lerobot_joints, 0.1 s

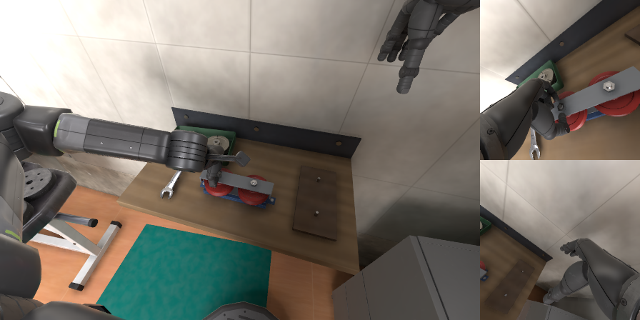R joints 115 37 -73 99 -99 101 -120, 472 -160 1263, 0 0 -100, 100 0 0, 96, tips 15 -12 123, 21 106 124, 4 106 125, -13 107 122, -28 104 102. L joints 94 51 -107 127 45 -75 93, 428 162 945, -1 -1 -100, -99 -10 1, 15, tips 17 -26 106, 17 -68 108, 7 -44 74, -10 -40 66, -21 -39 59. Torso joints 321. Base. Head 14 46. Camera 80 -1 1414, 66 18 -73, 24 -97 -2
{"right_j1.pos": 115.4, "right_j2.pos": 36.5, "right_j3.pos": -73.4, "right_j4.pos": 99.0, "right_j5.pos": -99.4, "right_j6.pos": 100.7, "right_j7.pos": -120.4, "right_grip.pos": 100, "right_thumb_x.pos": 14.9, "right_thumb_y.pos": -12.0, "right_thumb_z.pos": 123.1, "right_index_x.pos": 21.1, "right_index_y.pos": 105.7, "right_index_z.pos": 124.2, "right_middle_x.pos": 3.9, "right_middle_y.pos": 106.3, "right_middle_z.pos": 125.3, "right_ring_x.pos": -12.5, "right_ring_y.pos": 106.7, "right_ring_z.pos": 121.6, "right_little_x.pos": -28.2, "right_little_y.pos": 104.4, "right_little_z.pos": 102.2, "left_j1.pos": 94.1, "left_j2.pos": 51.1, "left_j3.pos": -106.9, "left_j4.pos": 127.4, "left_j5.pos": 44.7, "left_j6.pos": -74.6, "left_j7.pos": 92.6, "left_grip.pos": 16, "left_thumb_x.pos": 17.3, "left_thumb_y.pos": -25.5, "left_thumb_z.pos": 106.5, "left_index_x.pos": 17.1, "left_index_y.pos": -68.2, "left_index_z.pos": 107.9, "left_middle_x.pos": 6.6, "left_middle_y.pos": -43.5, "left_middle_z.pos": 73.7, "left_ring_x.pos": -9.7, "left_ring_y.pos": -40.1, "left_ring_z.pos": 65.8, "left_little_x.pos": -21.3, "left_little_y.pos": -38.9, "left_little_z.pos": 59.3, "t1.pos": 321.2, "forward.pos": 0.0, "left.pos": 0.0, "turn_left.pos": 0.0, "pan.pos": 14.0, "tilt.pos": 45.9}

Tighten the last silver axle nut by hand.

{"right_j1.pos": 115.6, "right_j2.pos": 36.4, "right_j3.pos": -73.3, "right_j4.pos": 98.8, "right_j5.pos": -99.3, "right_j6.pos": 100.8, "right_j7.pos": -120.4, "right_grip.pos": 100, "right_thumb_x.pos": 14.9, "right_thumb_y.pos": -12.0, "right_thumb_z.pos": 123.1, "right_index_x.pos": 21.1, "right_index_y.pos": 105.6, "right_index_z.pos": 124.2, "right_middle_x.pos": 3.9, "right_middle_y.pos": 106.3, "right_middle_z.pos": 125.3, "right_ring_x.pos": -12.6, "right_ring_y.pos": 106.7, "right_ring_z.pos": 121.6, "right_little_x.pos": -28.2, "right_little_y.pos": 104.3, "right_little_z.pos": 102.2, "left_j1.pos": 91.6, "left_j2.pos": 39.9, "left_j3.pos": -103.3, "left_j4.pos": 122.7, "left_j5.pos": 51.6, "left_j6.pos": -97.9, "left_j7.pos": 122.5, "left_grip.pos": 16, "left_thumb_x.pos": 17.3, "left_thumb_y.pos": -25.1, "left_thumb_z.pos": 107.0, "left_index_x.pos": 17.0, "left_index_y.pos": -67.8, "left_index_z.pos": 107.7, "left_middle_x.pos": 6.7, "left_middle_y.pos": -43.6, "left_middle_z.pos": 73.8, "left_ring_x.pos": -9.7, "left_ring_y.pos": -40.2, "left_ring_z.pos": 65.1, "left_little_x.pos": -21.0, "left_little_y.pos": -38.1, "left_little_z.pos": 58.8, "t1.pos": 320.3, "forward.pos": 0.0, "left.pos": 0.0, "turn_left.pos": 0.0, "pan.pos": 14.0, "tilt.pos": 45.9}
